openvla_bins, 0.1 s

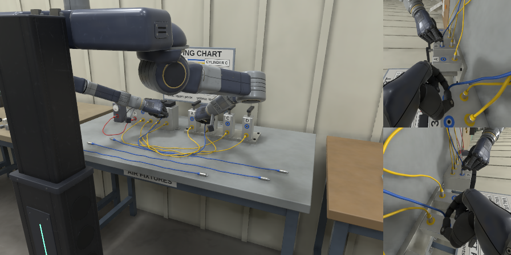R 74 -23 1375, 30 38 88, -92 -14 37, 0, tips 18 38 106, 19 51 107, 7 44 64, -10 42 57, -21 41 52. L -144 -54 1467, 43 39 81, -89 6 45, 0, tips 18 -38 106, 19 -50 107, 7 -44 64, -10 -41 57, -22 -41 52. Base. Camera 1366, 0 -94 -33

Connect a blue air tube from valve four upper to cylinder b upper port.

126 129 127 128 128 128 9 127 120 130 126 137 130 128 127 132 128 128 131 127 129 130 128 129 127 128 128 128 9 127 136 130 126 120 130 127 126 130 128 128 128 129 130 131 128 128 128
